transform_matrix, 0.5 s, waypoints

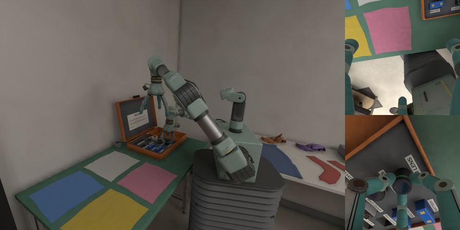R 439 -302 74, 9 -3 -100, -16 99 -4, 27, tips 0 -21 146, 18 10 146, -20 11 146. L 453 -1 396, 0 0 -100, 0 -100 0, 142, tips 0 82 147, 71 -41 147, -71 -41 147. Base. Camera 246 818 622, 13 -95 -28, -99 -15 4
right matrix: -0.984 -0.155 0.087 0.439 -0.159 0.987 -0.031 -0.302 -0.081 -0.044 -0.996 0.074; gripper: 0.027; thumb: 0.000 -0.021 0.146; index: 0.018 0.010 0.146; middle: -0.020 0.011 0.146
left matrix: 1.000 0.000 -0.002 0.453 0.000 -1.000 0.002 -0.001 -0.002 -0.002 -1.000 0.396; gripper: 0.142; thumb: 0.000 0.082 0.147; index: 0.071 -0.041 0.147; middle: -0.071 -0.041 0.147
base: 0.000 0.000 0.000

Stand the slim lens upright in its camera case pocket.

right matrix: -0.984 -0.156 0.087 0.439 -0.159 0.987 -0.030 -0.302 -0.081 -0.044 -0.996 0.072; gripper: 0.028; thumb: 0.000 -0.023 0.146; index: 0.019 0.011 0.146; middle: -0.021 0.011 0.146
left matrix: 1.000 0.000 -0.003 0.453 0.000 -1.000 0.002 -0.001 -0.003 -0.002 -1.000 0.396
